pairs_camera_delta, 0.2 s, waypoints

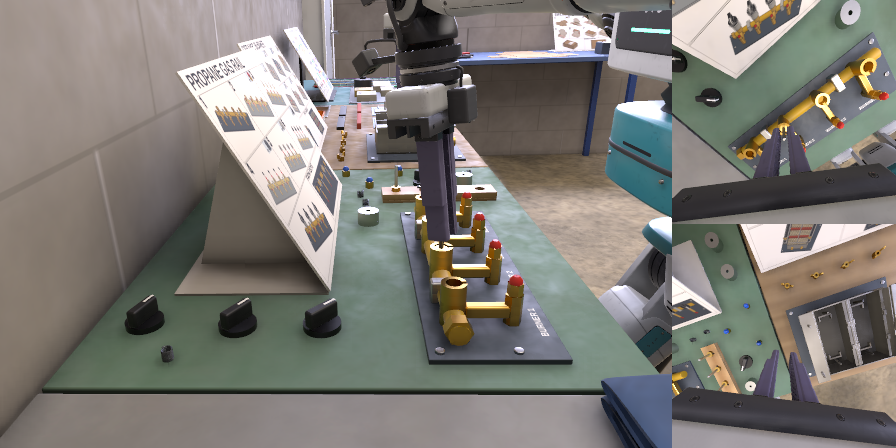R 146 -263 1093, 3 93 37, 49 -34 80, 19. L 125 4 615, 14 94 31, 54 -34 77, 15. Base. Camera 316, -3 -93 -37

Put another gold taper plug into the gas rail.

R: position x=+5 y=+9 z=-13 rotation rx=+0.1 ry=+0.1 rz=-0.2 | L: position x=-1 y=-14 z=-6 rotation rx=+0.0 ry=-0.5 rz=-0.1
